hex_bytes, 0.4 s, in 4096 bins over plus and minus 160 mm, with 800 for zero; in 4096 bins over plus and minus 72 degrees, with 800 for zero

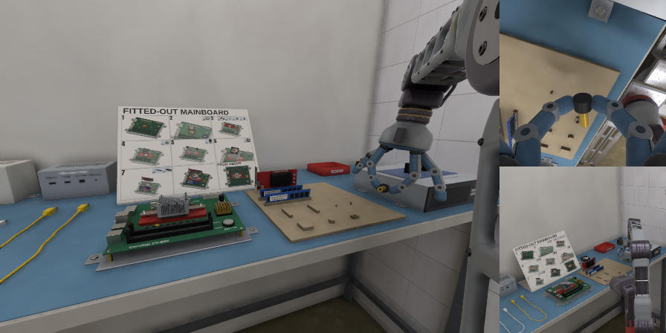R 338 147 455, -16 99 3, 59 12 -80, 126, tips 18 -91 136, 18 90 136, -18 15 146, -18 -17 146. Base. Head -19 12. Camera 214, 0 21 98, 100 0 0

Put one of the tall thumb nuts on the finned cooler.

4945AE7E399384B510000800800800800800800800800800800800800800800800800800
